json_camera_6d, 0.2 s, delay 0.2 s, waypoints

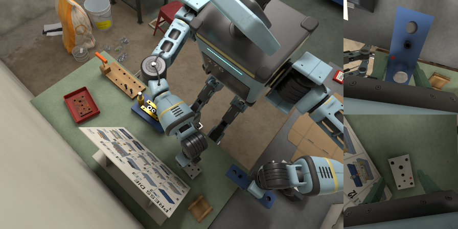R 67 192 881, -4 44 90, 78 -55 30, 78. L 313 284 827, -5 45 89, -63 68 -38, 56. Base. Camera 938, 4 -44 -89
{"right": {"position": [0.067, 0.192, 0.881], "rotation": [-0.630, -0.710, 0.316, 0.776, -0.554, 0.303], "gripper": 0.078}, "left": {"position": [0.313, 0.284, 0.827], "rotation": [0.772, 0.584, -0.249, -0.633, 0.676, -0.376], "gripper": 0.056}, "base": [0.000, 0.000, 0.000]}

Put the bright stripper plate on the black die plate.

{"right": {"position": [0.078, 0.200, 0.878], "rotation": [-0.620, -0.713, 0.326, 0.783, -0.542, 0.305], "gripper": 0.078}, "left": {"position": [0.313, 0.279, 0.819], "rotation": [0.776, 0.583, -0.242, -0.629, 0.683, -0.371], "gripper": 0.046}, "base": [-0.001, 0.000, 0.000]}
